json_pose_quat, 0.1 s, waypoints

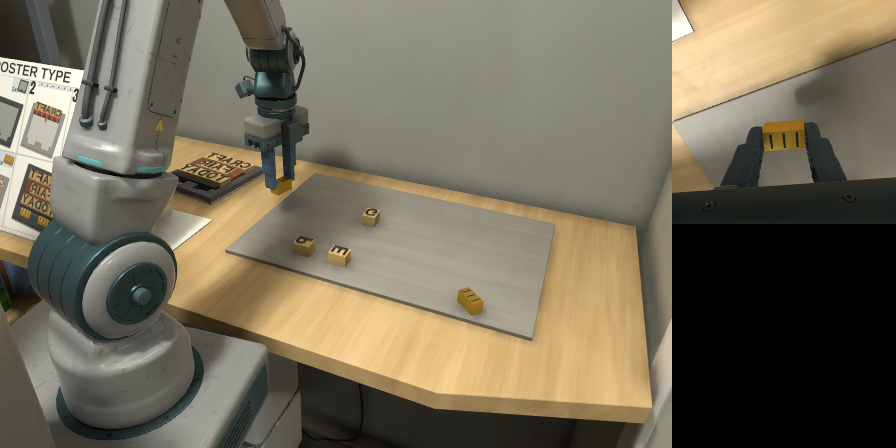R 496 -17 87, 0 -1 -100, 92 -40 0, 35. Base. Camera -306 -354 503, 83 24 -51, 28 -96 2
{"arm": {"position": [0.496, -0.017, 0.087], "rotation": [0.004, 0.835, 0.550, -0.002], "gripper": 0.035}, "base": [0.000, 0.000, 0.000]}

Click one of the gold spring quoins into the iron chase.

{"arm": {"position": [0.507, 0.044, 0.088], "rotation": [0.005, 0.653, 0.758, -0.002], "gripper": 0.027}, "base": [0.000, 0.000, -0.001]}
